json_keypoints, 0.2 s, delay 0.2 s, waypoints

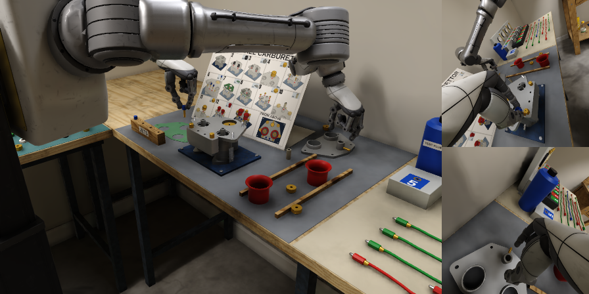R 741 -380 69, 8 18 -98, -15 -97 -19, 35, tips 13 16 134, 16 86 136, 6 47 80, -11 43 71. L 430 -25 167, 2 -5 -100, -41 91 -6, 1, tips 16 -38 134, 17 -61 135, 7 -49 68, -11 -47 60. Base. Camera -285 -764 537, 68 58 -45, 64 -77 -2
{"right": {"points": [731.2, -401.7, 186.8, 745.2, -353.4, 74.4, 736.8, -406.4, 63.9], "thumb": [12.8, 15.5, 134.1], "index": [16.0, 86.0, 135.7], "middle": [6.4, 46.8, 80.0], "ring": [-10.9, 43.4, 71.2]}, "left": {"points": [427.5, -18.7, 286.5, 425.6, -15.4, 166.1, 434.1, -34.3, 167.2], "thumb": [16.5, -38.0, 133.9], "index": [17.5, -61.3, 135.0], "middle": [7.4, -48.5, 68.2], "ring": [-10.7, -46.9, 60.2]}, "base": [0.0, 0.0, 0.000]}

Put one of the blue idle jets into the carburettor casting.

{"right": {"points": [731.3, -402.7, 186.4, 745.3, -354.2, 74.1, 736.9, -407.5, 63.5], "thumb": [13.1, 15.5, 134.2], "index": [16.0, 86.1, 135.7], "middle": [6.3, 46.9, 79.4], "ring": [-10.9, 43.4, 71.3]}, "left": {"points": [422.7, -95.3, 273.7, 421.2, -93.5, 153.3, 432.4, -110.0, 154.5], "thumb": [17.4, -52.5, 129.2], "index": [19.6, -48.4, 130.1], "middle": [7.3, -48.0, 68.5], "ring": [-10.7, -46.3, 60.5]}}
